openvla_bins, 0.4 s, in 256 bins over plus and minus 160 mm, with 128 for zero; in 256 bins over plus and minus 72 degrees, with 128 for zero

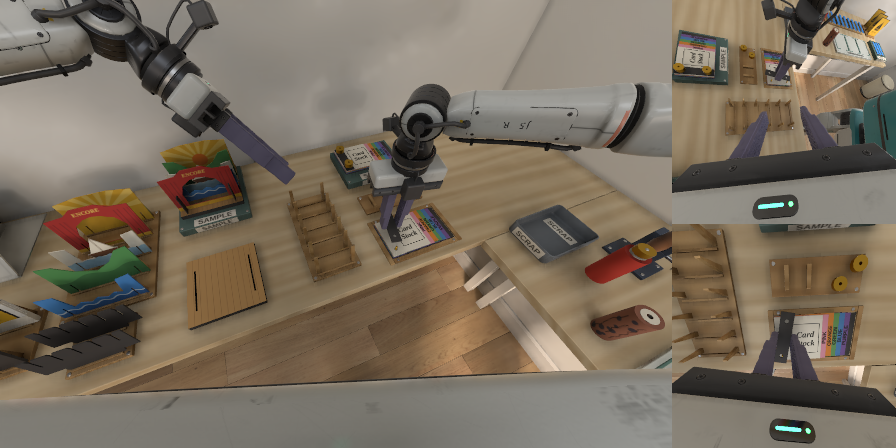R 126 -6 557, -1 59 81, 99 -14 11, 23. L -92 -94 416, 66 53 53, 32 43 -84, 60. Base. Head -2 54. Camera 503, 0 -59 -81

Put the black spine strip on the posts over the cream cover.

128 143 129 128 118 113 36 128 128 128 128 128 128 120 128 128 128 128 128
